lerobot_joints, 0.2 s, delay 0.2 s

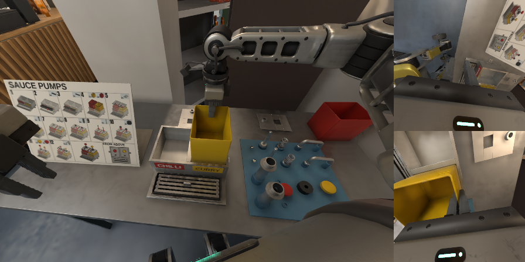R joints 95 43 -97 101 -87 86 -10, 450 -178 942, 0 0 -100, 92 -38 0, 3. L joints 116 62 -95 138 -68 93 -37, 281 200 1032, 0 0 -100, 92 -38 0, 22. Torso joints 396. Base. Head -17 49. Camera 115 -23 1266, 63 -19 -75, -29 -96 0
{"right_j1.pos": 95.5, "right_j2.pos": 42.9, "right_j3.pos": -96.8, "right_j4.pos": 101.2, "right_j5.pos": -86.7, "right_j6.pos": 86.3, "right_j7.pos": -9.6, "right_grip.pos": 2, "left_j1.pos": 115.8, "left_j2.pos": 61.6, "left_j3.pos": -94.6, "left_j4.pos": 137.6, "left_j5.pos": -68.2, "left_j6.pos": 93.1, "left_j7.pos": -36.5, "left_grip.pos": 20, "t1.pos": 395.5, "forward.pos": 0.0, "left.pos": 0.0, "turn_left.pos": 0.0, "pan.pos": -17.1, "tilt.pos": 48.7}

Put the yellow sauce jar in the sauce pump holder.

{"right_j1.pos": 94.4, "right_j2.pos": 43.0, "right_j3.pos": -97.2, "right_j4.pos": 101.2, "right_j5.pos": -87.4, "right_j6.pos": 85.4, "right_j7.pos": -9.7, "right_grip.pos": 0, "left_j1.pos": 115.8, "left_j2.pos": 61.6, "left_j3.pos": -94.6, "left_j4.pos": 137.6, "left_j5.pos": -68.2, "left_j6.pos": 93.1, "left_j7.pos": -36.5, "left_grip.pos": 20, "t1.pos": 395.6, "forward.pos": 0.0, "left.pos": 0.0, "turn_left.pos": 0.0, "pan.pos": -17.2, "tilt.pos": 48.7}
